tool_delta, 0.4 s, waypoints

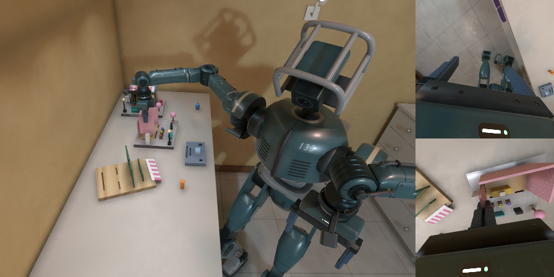R -249 702 1052, 1 100 0, 0 0 100, 4. L 275 514 315, 0 100 0, -73 0 69, 110. Base. Camera 1624, 5 60 80, 100 -7 0

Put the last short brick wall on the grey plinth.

R500500517500500500496 L500500500 B500500500
